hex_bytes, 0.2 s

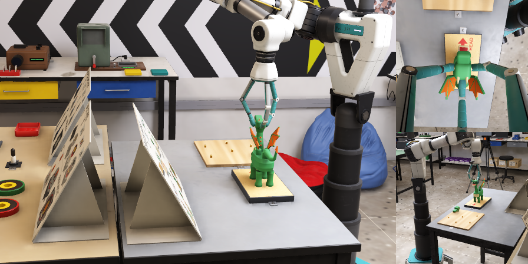R 213 511 1775, -1 100 1, 95 1 -32, 26, tips 0 -20 198, 18 14 198, -13 8 195. Base. Camera 709, 1 29 96, 100 -3 0

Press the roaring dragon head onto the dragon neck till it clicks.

7EB8028007E28277DDF08800800800800800800800800800800800800
